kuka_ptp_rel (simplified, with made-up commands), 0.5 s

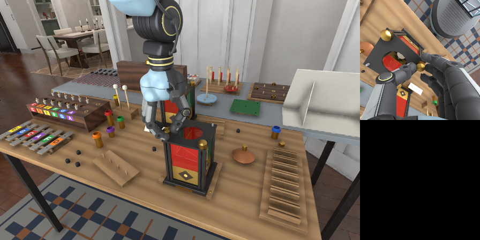R joints 12 14 -11 122 4 46 -149, 535 -188 228, 0 1 -100, -55 84 1, 20, tips 0 -21 176, 30 11 176, 0 22 179, -30 12 176. Torso joints 481. Base. Camera 99 -362 541, 81 25 -53, 27 -96 -4

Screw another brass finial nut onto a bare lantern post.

PTP_REL {A1 0.20, A2 0.61, A3 0.07, A4 0.21, A5 0.19, A6 -0.80, A7 -0.28}
GRIP(4.7)
